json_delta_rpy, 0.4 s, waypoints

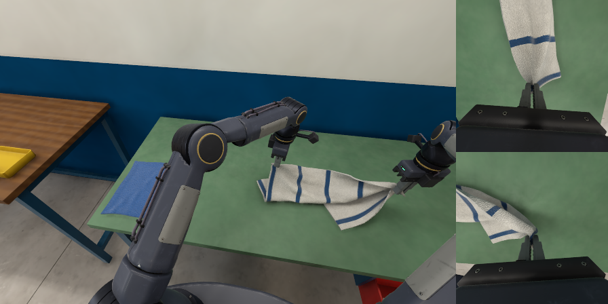R 506 -471 958, -1 0 -100, 17 -98 0, 4. L 569 -85 948, 0 0 -100, -98 22 0, 5. Base. Camera 54 12 1501, 69 12 -71, 17 -99 0

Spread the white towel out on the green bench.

{"right": {"position": {"x": 29.3, "y": 54.2, "z": 53.5}, "rotation": {"roll": -1.3, "pitch": -5.4, "yaw": 5.4}, "grip": 0.00}, "left": {"position": {"x": 12.8, "y": 57.7, "z": 54.6}, "rotation": {"roll": -0.6, "pitch": -5.0, "yaw": 3.0}, "grip": 0.05}}
